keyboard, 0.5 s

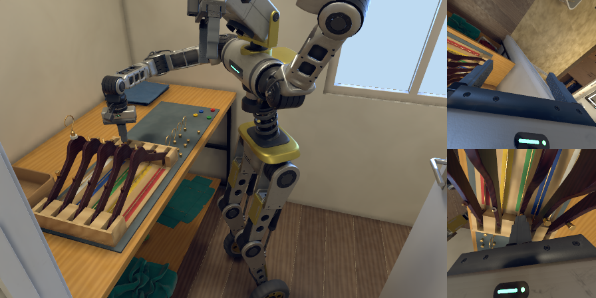R -368 623 999, 0 100 0, -99 0 -15, 0. L -34 208 663, -6 92 -39, 20 -37 -91, 110. Base. Camera 1166, 0 56 83, 100 0 0

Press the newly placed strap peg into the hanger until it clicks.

R> a1 f16
